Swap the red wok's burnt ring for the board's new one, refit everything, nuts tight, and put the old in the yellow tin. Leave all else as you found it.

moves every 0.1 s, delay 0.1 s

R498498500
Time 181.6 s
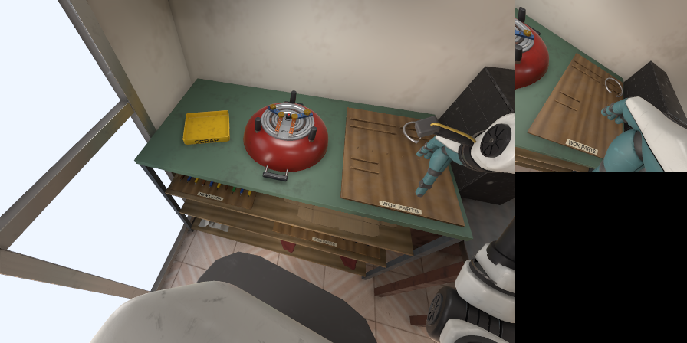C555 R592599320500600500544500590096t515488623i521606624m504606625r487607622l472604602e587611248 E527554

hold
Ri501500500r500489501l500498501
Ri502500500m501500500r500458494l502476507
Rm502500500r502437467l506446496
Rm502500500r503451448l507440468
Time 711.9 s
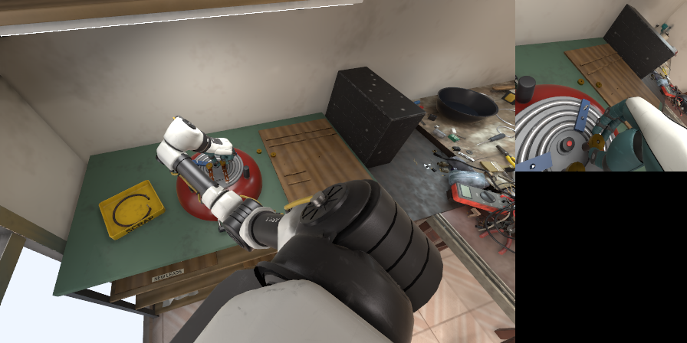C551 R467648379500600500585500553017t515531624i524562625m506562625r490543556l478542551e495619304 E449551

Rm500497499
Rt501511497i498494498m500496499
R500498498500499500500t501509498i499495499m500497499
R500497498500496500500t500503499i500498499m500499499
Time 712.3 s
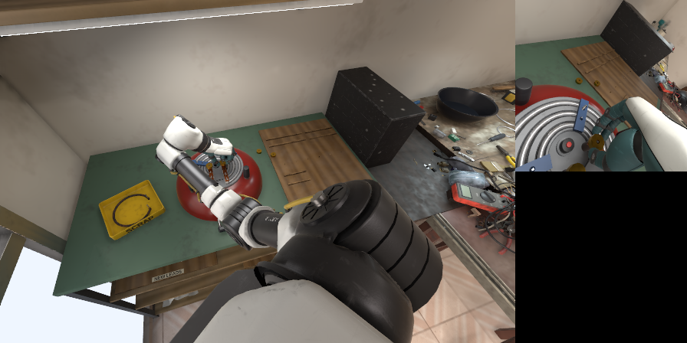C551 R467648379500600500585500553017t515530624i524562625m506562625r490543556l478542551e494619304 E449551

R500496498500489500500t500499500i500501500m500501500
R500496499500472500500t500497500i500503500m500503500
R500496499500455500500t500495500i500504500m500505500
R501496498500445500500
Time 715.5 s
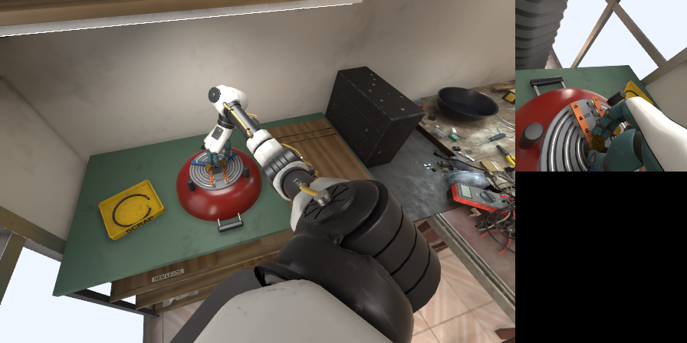C551 R467648379500600500434500425019t515528625i524562625m506563625r490540566l479539559e518604331 E449551

R500498499500530500500t502514496
R500498498501545500500t501510498i499497499r500500497l501500497
R500498498501552500500t501508498r500500497
R500498498500551501500t501510497i499495498r500500497l500500498
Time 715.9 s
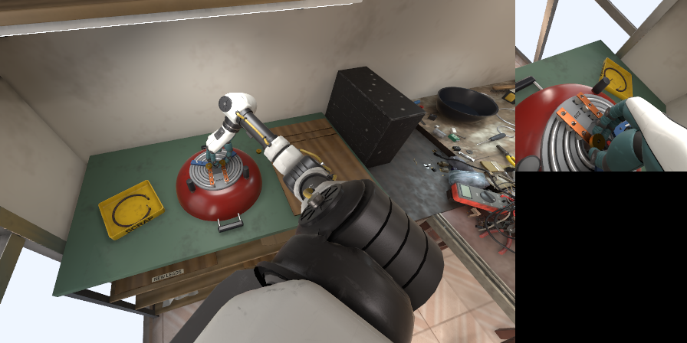C551 R467648379501600500405501470017t515531624i523563625m506564625r490540562l479539556e536608327 E449551

R499498498500551501500t502511497i499494498m500494498r500500497l500500498
R499498498500551501500t502513496m500493497l500500498
R499498499500551500500r500501497l500501498
R499498499501553500500l500501498
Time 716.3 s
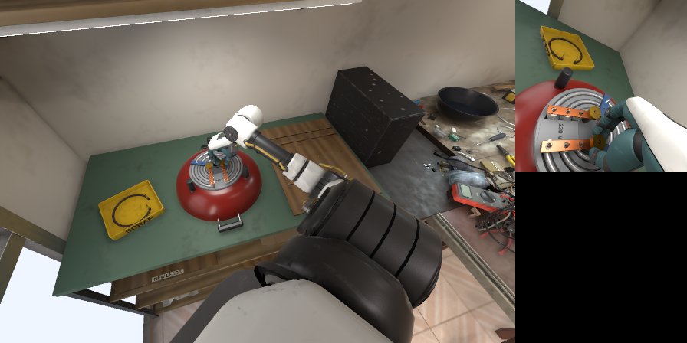C551 R467648379500600499408500539017t515531624i523562625m507564625r490540559l479540553e547613318 E449551

R500498499501554500500
R500498499501555500500r499501499l500501499
R500498500500556499500
R500498500500557499500
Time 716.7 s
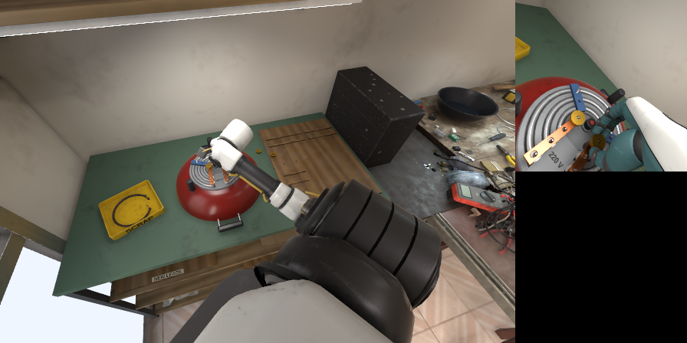C551 R467648379498600499460500591017t515532624i523563625m507564625r490542557l478541551e532625304 E449551

R500498500500557498500r500501499l500501499
R501498499500556498500t501510497m499494498
R501498499500556499500t500508498i500496499m499495499r500501499
R501498499500556499500
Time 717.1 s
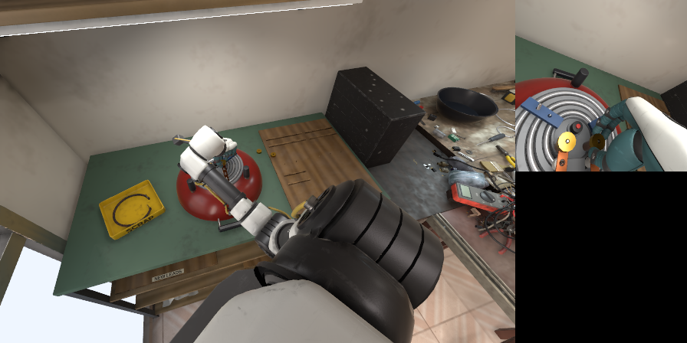C551 R467648380499600500536501593017t516531624i524562625m506564625r490543556l478542551e509626299 E449551

R501498498500552499500
R501498498500543499500
R501497498500529499500
R501497498500514500500
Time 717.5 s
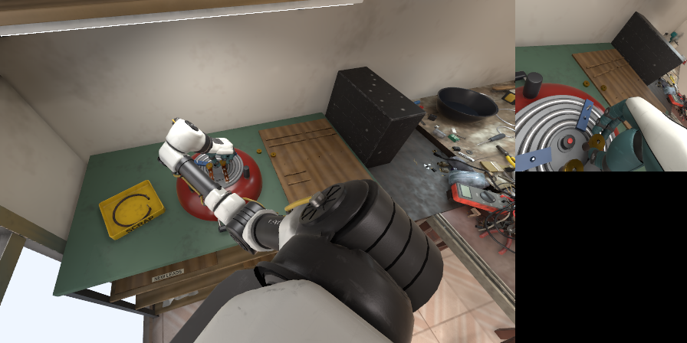C551 R467648379500600500583500556017t516530624i524562625m506563625r490543556l478542550e495619304 E449551

Rt500511497i499496499m500495498
R501498498t501513496i499495498m500494497
hold
Rt500510497i499496499m500496498
R501497499500495500500t500503499i499499500m500499500
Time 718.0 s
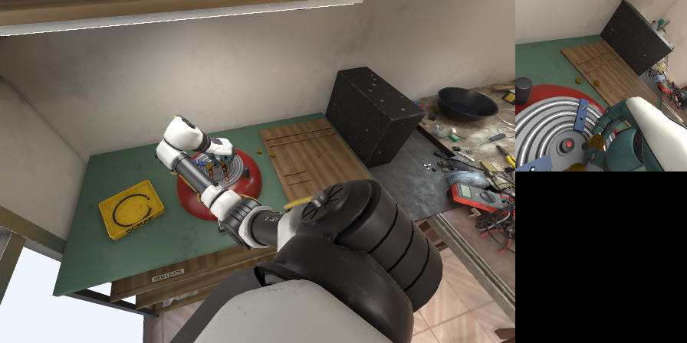C551 R467648379500600500585500553017t516531624i524562625m506563625r490543556l478542550e494619304 E449551

R501496499500488500500t500499500i500501500m500501500
R501496498500471500500t500497500i500503500m500503500
R500496498500455501500t499496500i500504500m500505500
R500496498500445501500m500504500
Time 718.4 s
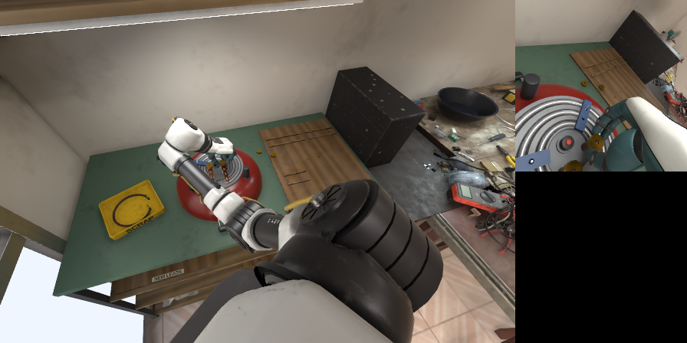C551 R467647379500600499569500573022t516527624i524564625m506565625r490543556l478542550e501624301 E449551

R500495499501442500500i500502500r500499501l500499501
R500496499501442500500r500500503l500500503
R499496499500443501500i500501500r500499504l501498505
R499497499500443501500r500498507l501497504
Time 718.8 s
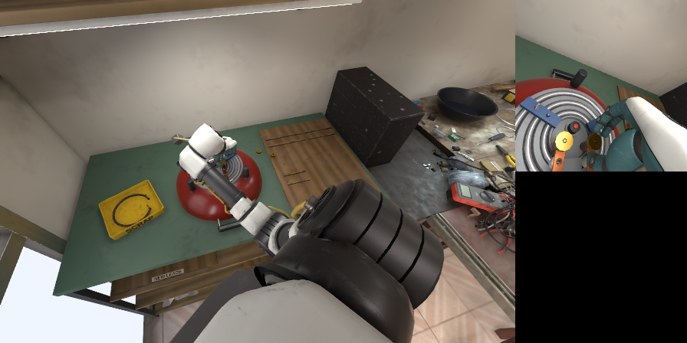C551 R467646380501600500496500600027t516525624i524567625m506568625r490542558l478542553e522627302 E449551

R499497499500443501500l501498504
R499498498500444501500r500499505l500500503
R499498498500445501500r500500502l500501503
R499499498499447501500r500500502l500500502
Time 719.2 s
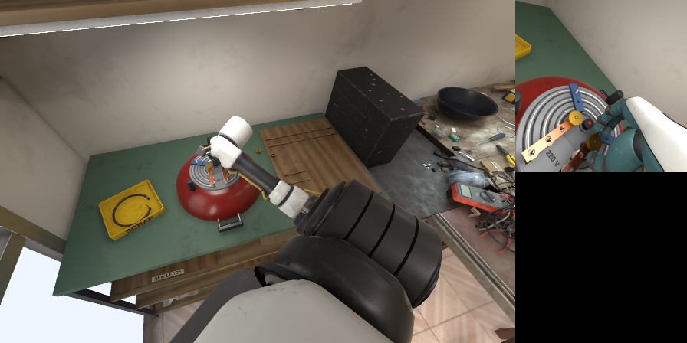C551 R467646379501600500426501568028t516525624i524568625m506568625r490540565l478539558e544617314 E449551

R499499499499449501500
R499499500499450501500
R499499500499451501500
R499499500499450501500
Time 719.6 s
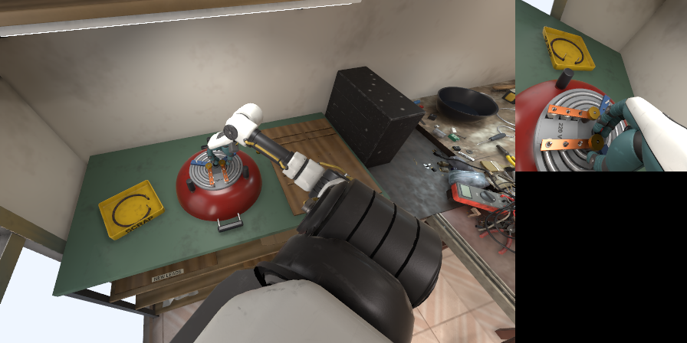C551 R467647379501600500400501503028t516525624i524568625m506568625r490540566l478539559e543609324 E449551

R499500499500448501500
R499500499500449500500
R499500498500455500500
R499499498500466500500
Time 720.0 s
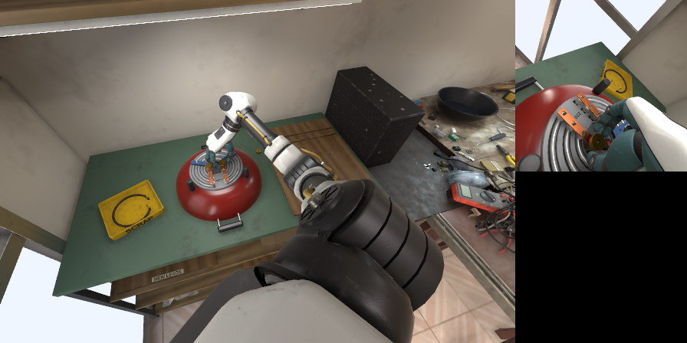C551 R467647379500600500422500438028t516525624i524568625m506568625r490540566l478539559e522605330 E449551

R500499498500481500500
R500498498
hold
hold
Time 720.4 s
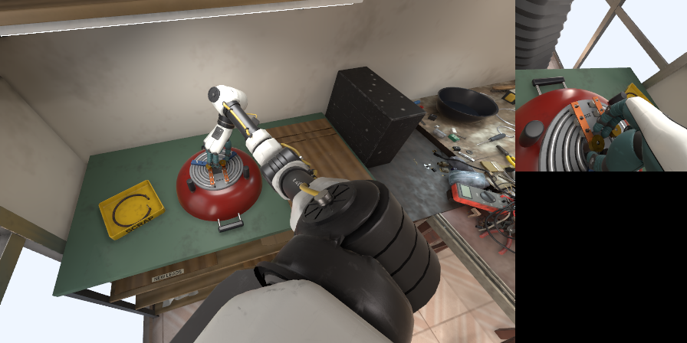C551 R467648379500600500439500421028t516525624i524568625m506568625r490540566l478539559e516603331 E449551

Rt499505500i500496500m500496500
hold
Rt500505500i500496500m500496500
R500498498500501500500t500499500i500496501m500496501
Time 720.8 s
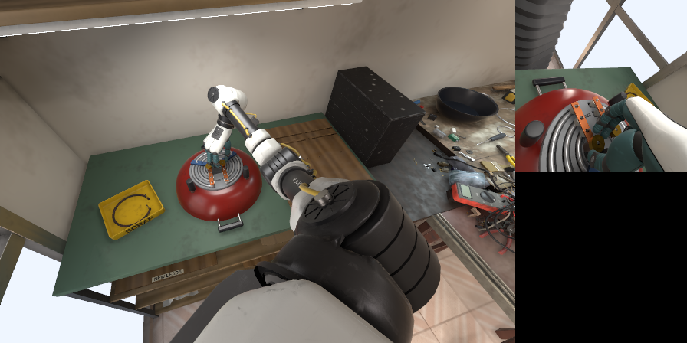C551 R467648379500600500439500421021t515528625i524564625m506565625r490540566l478539559e516603331 E449551

R500498498500502500500i500496500m500496500
R500498498500504500500t500504499i499499500m500500499l501500500
R500498499500508500500t501510498i499499499m500500499r500500498l501500499
R501498499500515500500t501512497i499498499m500499499r500500497l501500497
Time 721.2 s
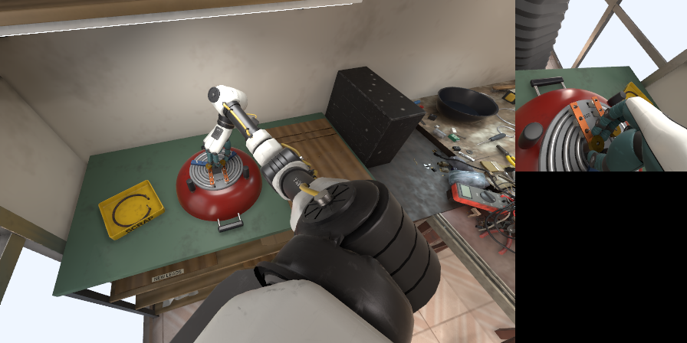C551 R467648379500600500435500424020t515527625i524562626m506562625r490540566l479539559e518604331 E449551

R501499499501530500500m500498499r500500497
R500499498501545500500i499496499m500497499r500500497l501500497
R500498497500552500500t502510498i499495498m500496499r500500497
R500498497500552501500t502512497i499493498m500495498r500500497l500500498
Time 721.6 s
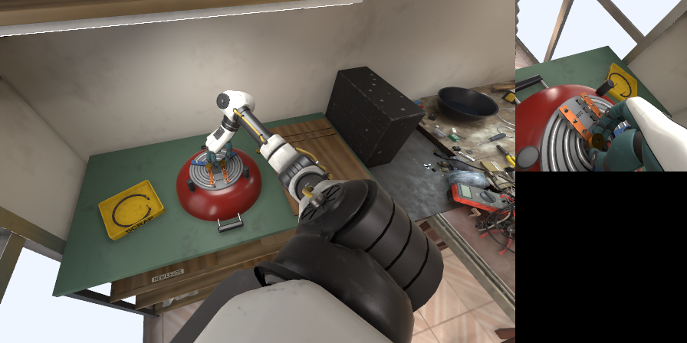C551 R467648379501600500408501461018t514530624i524563626m506563625r490540562l479539556e536608327 E449551

R499498498500551501500t503513497m499494498r500500497l500500498
R499498498500551500500l500501498
R499498498500551500500r500501497l500501498
R499498498501553500500l500501498
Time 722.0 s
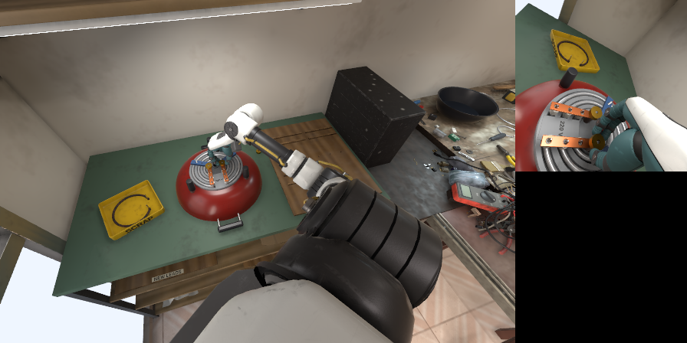C551 R467648379501600499405501530017t514531624i524562625m506563625r490540559l479540553e546613318 E449551

R499498499501554500500
R499499499501555500500t504513496m500494497r500501499l500501499
R499498499501556499500
R499498499501557499500
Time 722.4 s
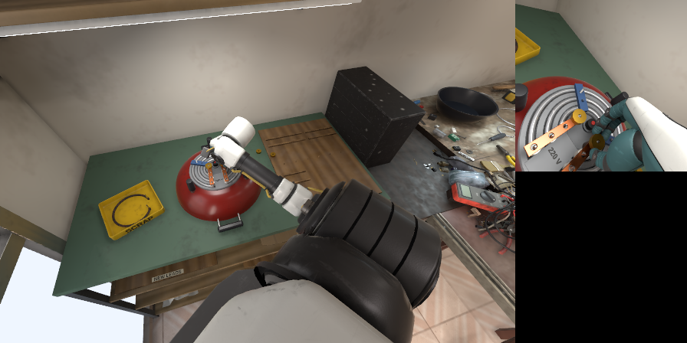C551 R467648379499600499451500587017t514531624i524563625m506562624r490541557l478541551e531625304 E449551

R499498499500557499500r499501499
R499498499500556499500
R499498499500556498500
R500498499500557498500
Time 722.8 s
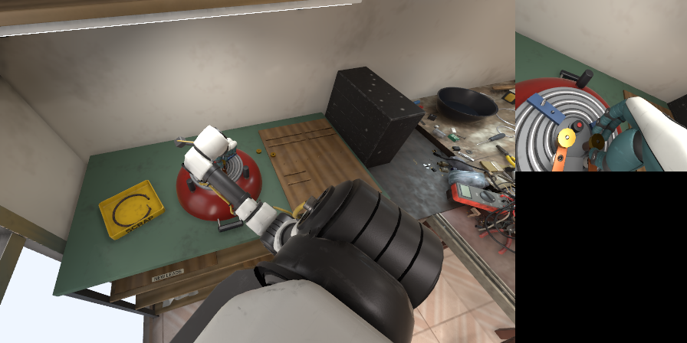C551 R467648380498600500527501596017t515531624i524563626m506562624r490542556l478541551e508626299 E449551

R500498499500552499500
R500498499500544499500
R500498499500530499500
hold
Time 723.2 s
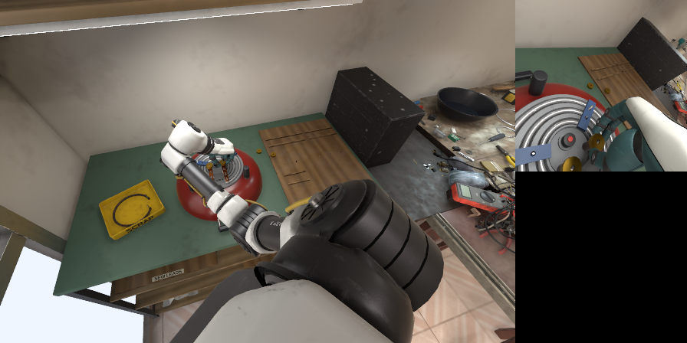C551 R467648380499600501581500559017t515530624i524562625m506562624r490542556l478541551e495620304 E449551

R500497498499504499500
R500497498499501499500
hold
Rt501510497i499495498m500497499r500501500
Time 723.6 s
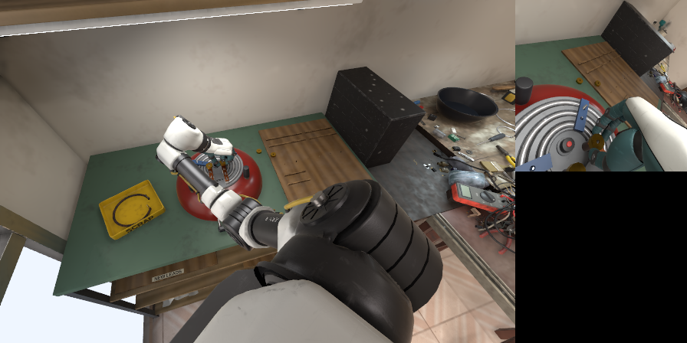C551 R467648379500600500585500553017t515530624i524562625m506562624r490542556l478541551e494619304 E449551

R500497499500496500500t500503499i500498499m500499499
R500496499500489500500t500499500i500501500m500501500r500499500
R500495499500472500500t500497500i500503500m500503500r500499500
R500496498500455500500t500496500i500504500m500504500
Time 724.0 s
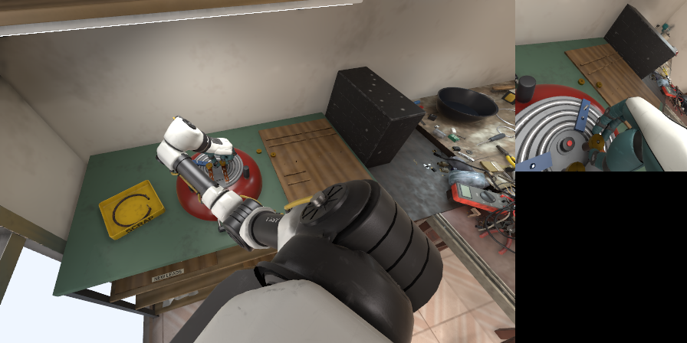C551 R467647379500600500579500562020t515529624i524564625m506563624r490542556l478541551e497621302 E449551

R501496498500446500500
R501496498500444500500
R501496499501443500500i500502500m500501501r500499504l500500503
R500497499500443501500l500499503
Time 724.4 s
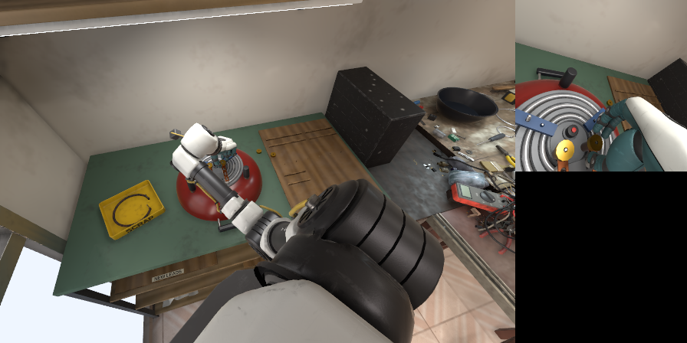C551 R467646380500600499516500599026t514525624i524567625m506566624r490541556l478541551e516627300 E449551

R499497499500443501500i500501500m501501501r500499507l501498506
R499498498500443500500m501501500
R500499498500444500500r500500504l500500503
R500498498499445501500m500501500l500500502
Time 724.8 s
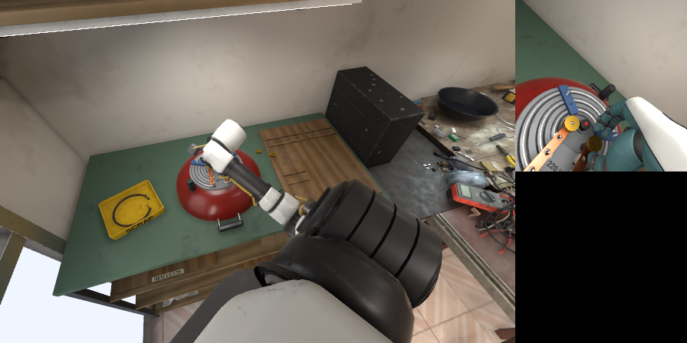C551 R467646379501600500440500580028t514525624i524569625m507568625r490540564l479539557e540621310 E449551

R500499499499448501500r500500502
R500500500499450500500
R500500500499451500500
R499499500499450501500
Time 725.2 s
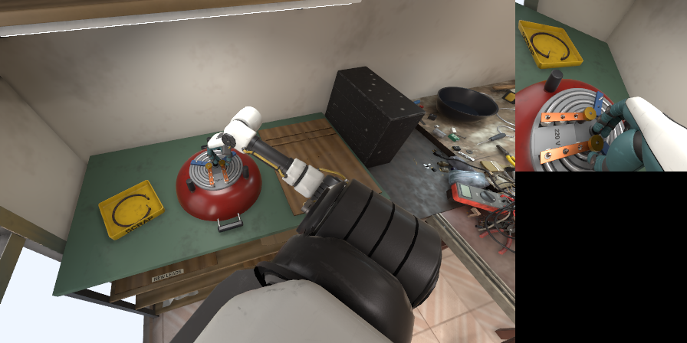C551 R466646379501600500402501520028t514525624i524569625m506568625r490540566l478539559e545610322 E449551

R500500500499450501500
R499500500499448500500l500500501
R499500500500449500500
R499500499500455500500
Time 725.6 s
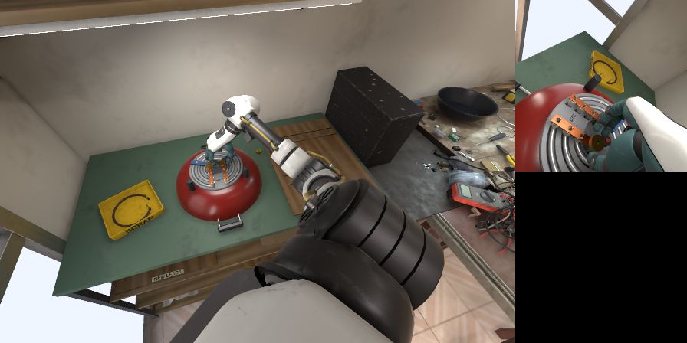C551 R467647379500600500412500452028t514525624i524569625m506568625r490540566l478539560e527606329 E449551

R500500498500465500500
R500499497500480500500
hold
hold
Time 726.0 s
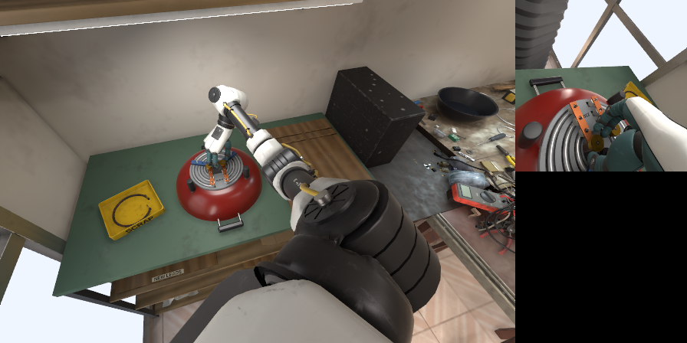C551 R467648379499600500439499421028t514525624i524569625m506568625r490540566l478539560e516603331 E449551

hold
R501498499500501499500t501502500i500498500m500498500
Rt501504500i500495500m500496500
Rt500504500m500496500
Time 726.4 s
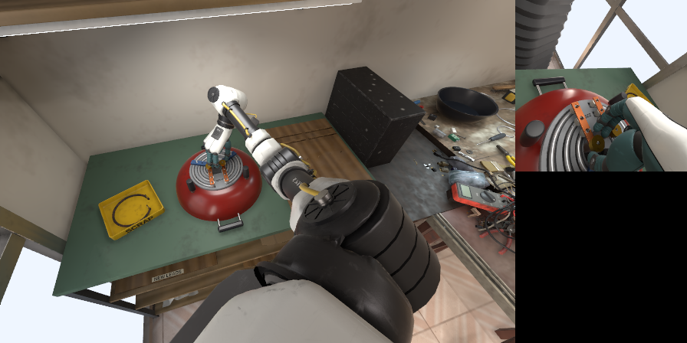C551 R467648379500600500439500421026t515526624i524567625m506567625r490540566l478539560e516603331 E449551

R500498498500501500500t500504500i500495500m500496500
R500498498500502500500t500499500i500495500m500496500
R500498498501503500500t500499500i500498500m500498500
R500498499501508500500t500506498i499499499m500499499r500500499l501500499
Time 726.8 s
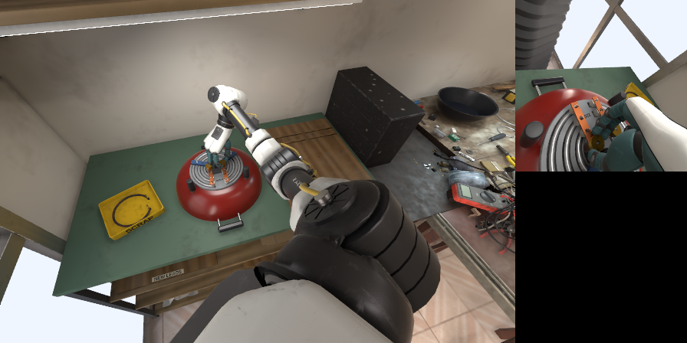C551 R467648379500600499437500422020t515527624i524562626m506563625r490540566l478539560e517604331 E449551

R501499499500515500500t501513497i499497498m500497498r500500497l501500497
R501499499500531500500t501515496i499495498m500495498
R500498499500545500500t502509498i499496499m500497499r500500497l501500497
R500498498500552501500m499496499r500500497
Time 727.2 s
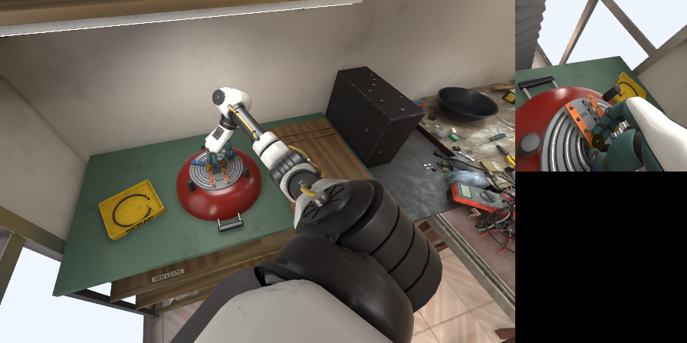C551 R467648379501600500416501445017t515531624i524562625m507563625r490540564l479539557e531607328 E449551

R500498498501551501500t502510497i499494498m499495498r500500497l500500498
R500498498501551500500t502512497i499493498m500494498r500500497l500500498
R499499498500551500500t502511497r500500497l500500498
R499499498500552501500r500501497l500501498
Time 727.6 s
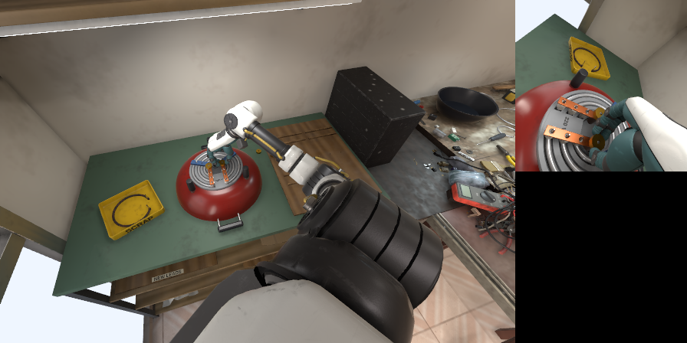C551 R467648379501600500401501514016t514531624i524562625m506563625r490540560l479540554e546611320 E449551

R499498498501552500500l500501498
R500498499501554500500
R500499499500555500500t503511497r500501499l500501498
R500499499500556499500
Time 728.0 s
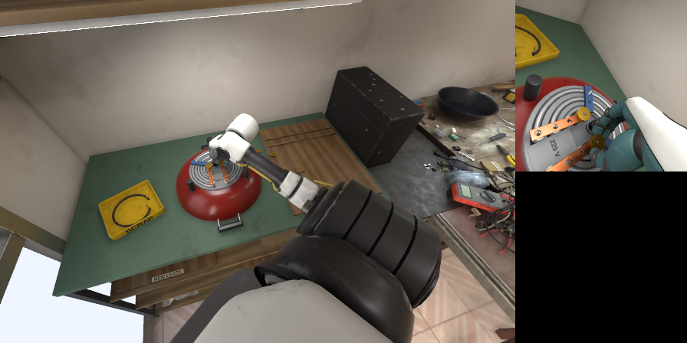C551 R467648379499600499435500576016t514531624i524562625m506563625r490541558l478541552e538623307 E449551

R500499499500557498500
R500498499500557498500r499501499
R500498499500557499500
R500499498500556499500
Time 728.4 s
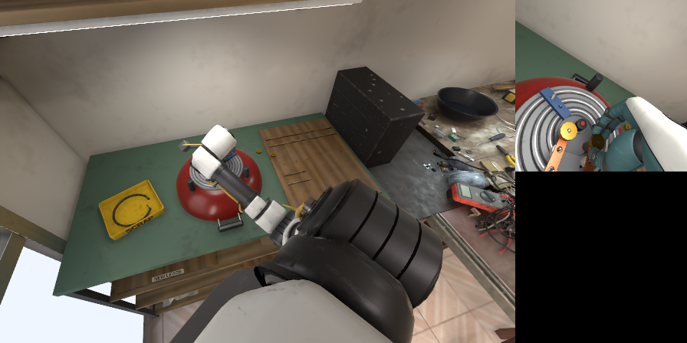C551 R467648380499600500508501600016t515531624i524562625m506563625r490542556l478541551e514627299 E449551

R500499498500556499500
R500498498500551499500
R500498498500543499500
R500498498500530499500
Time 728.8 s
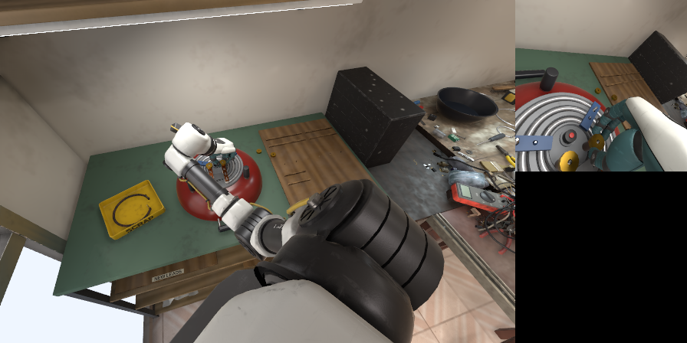C551 R467648380499600500573500568016t516531624i524562625m506562625r490542556l478541551e497621303 E449551

hold
R501498498500504500500
hold
hold
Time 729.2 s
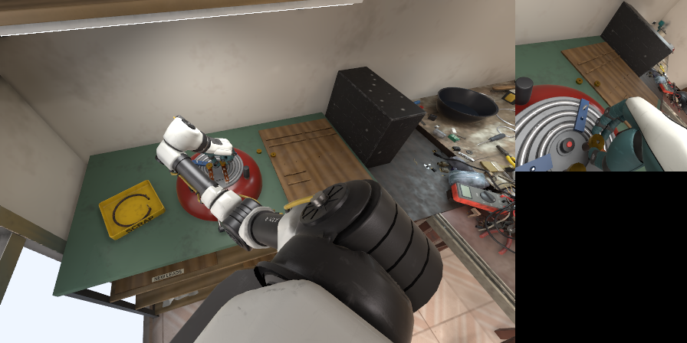C551 R467648379500600501585500553016t516531624i524562625m506562625r490542556l478541551e494619304 E449551

R500497499500495500500t500509498i499495499m500496499r500501500
R500496499500489500500t500503499i499498499m500499499
R500496499500472500500t500499500i500501500m500501500r500499500
R500495499500455500500t500497500i500503500m500503500r500499500
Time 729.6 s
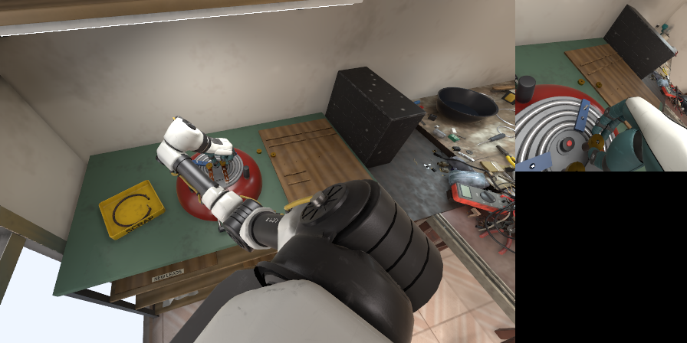C551 R467648379500600500579500561018t516530624i524563625m506563625r490542556l478541551e497621302 E449551

R500495498500445500500t500496500i500504500m500504500
R501495498500443500500
R501496499500442500500t500499500i500503500m500502500r500499502l500499501
R500497500500443501500t499500500m500501500r500498503l501498505
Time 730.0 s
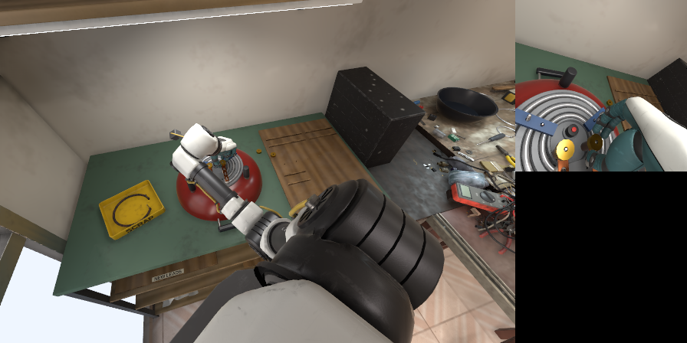C551 R467646380500600500516500599026t516526624i524567625m506567625r490541556l478541551e516627300 E449551

R499498499500443501500t499500500m500501500r500499506
R499498498500443501500r500500504
R499498498500444501500i499500500m500501500l500500502
R499498498499445501500t500499500r500500502l500500502
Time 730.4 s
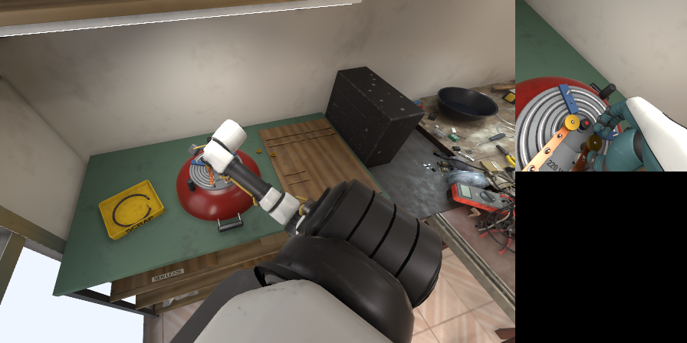C551 R467646379501600500440500580027t515526624i524568625m506568625r490540562l479539556e540621310 E449551

R500499499499448500500r500500502
R500499500499450500500r500500502l500500502
R499500500499451501500r500500502
R499499500499451501500r500500502l500500502
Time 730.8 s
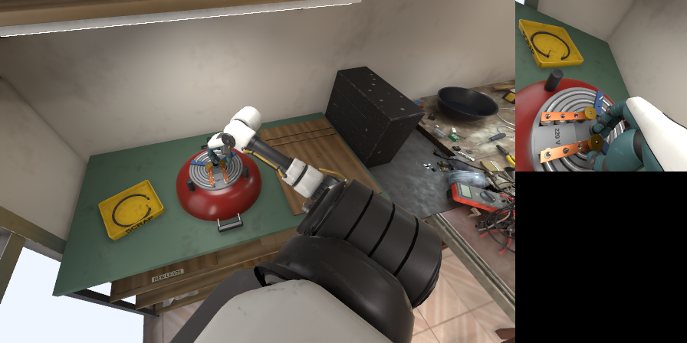C551 R467647379501600500402501520028t515525624i523568625m506568625r490540564l478539558e545610322 E449551

R500500500499450501500l501500501
R500500500500447500500
R499500499500449500500
R499499498500455500500
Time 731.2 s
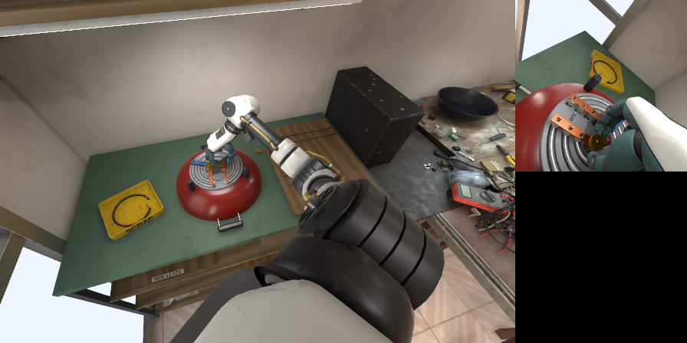C551 R467647379500600500412501452028t515525624i523568625m506568625r490540566l479539559e527606329 E449551

R499499498499465500500
R500499498500480500500
hold
hold
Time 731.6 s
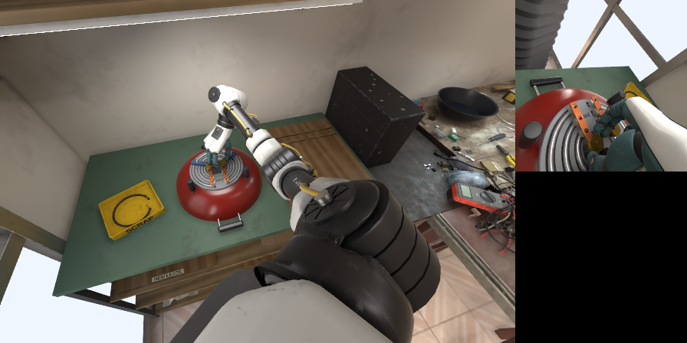C551 R467648379500600500439499421028t515525624i523568625m506568625r490540566l479539559e516603331 E449551

hold
Rt500501500i500498500m500498500
Rt500509500i500496500m500495500
R500498498500501500500t500504500i500496500
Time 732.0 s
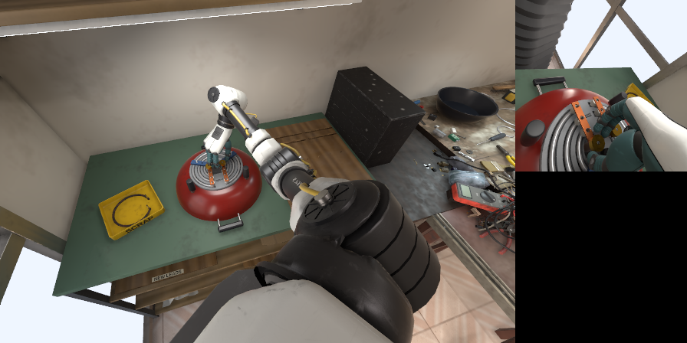C551 R467648379500600500439500421026t515526624i523567625m506567625r490540566l479539559e516603331 E449551

Rt500501500i500495500m500495500
R500499498500502500500t500498500i500495500m500495500
R500498498500504500500t500504499i500499499m500499499
R500498499500508500500t501515496i499496498m499495497r500500498l500500498
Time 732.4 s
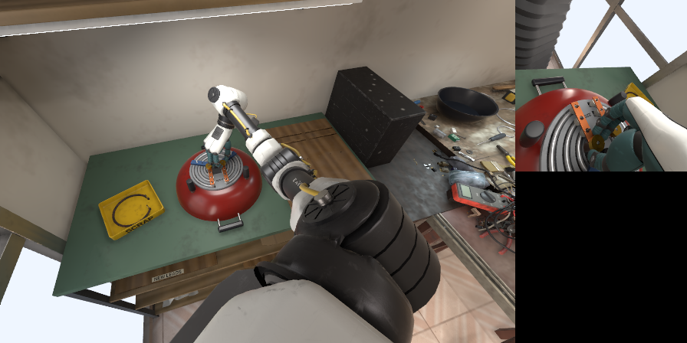C551 R467648379500600500437500422020t515527624i524561625m507562626r490540566l479539559e517604331 E449551

R501498499500515500500t502525492i499492497m499491496r500500497
R501498499501529500500t502519494i499493498m500492497r500500497l501500497
R500498498501542500500r500500497
R500498498500550500500r500500497l501501498
